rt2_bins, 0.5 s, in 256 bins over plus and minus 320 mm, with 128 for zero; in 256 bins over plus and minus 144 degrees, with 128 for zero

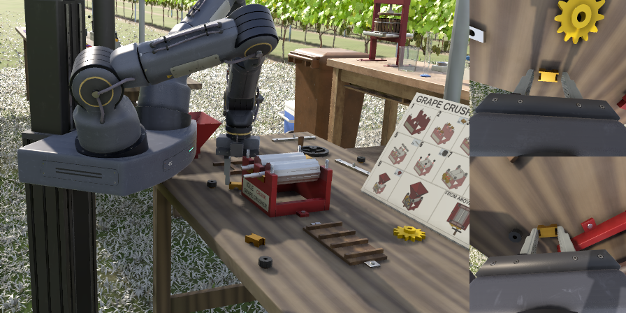R 283 132 23, 0 0 -100, 98 18 0, 37. L 154 614 22, 0 0 -100, -56 -83 0, 54. Base. Camera 678 -1339 519, -25 93 -27, 96 27 4

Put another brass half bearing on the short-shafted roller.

0 128 128 150 128 128 121 255 128 128 128 128 128 128 130 128 128 128
